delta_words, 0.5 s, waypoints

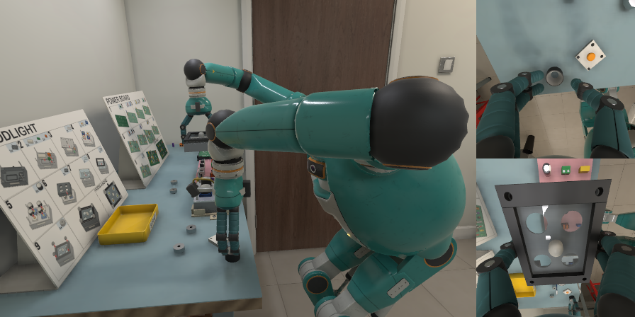R -137 206 963, 3 100 0, 100 -3 8, 105, tips 0 -62 146, 12 60 147, -12 60 147. L -24 325 500, 1 100 0, 10 0 99, 42, tips 0 33 146, 12 -26 147, -12 -26 147. Base. Camera 365, -1 28 96, 100 3 0

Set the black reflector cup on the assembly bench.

R up 1 close 15t500514502i500488501m500487501 L right 0 open 3t500512501i500509498m500508498 B500500500
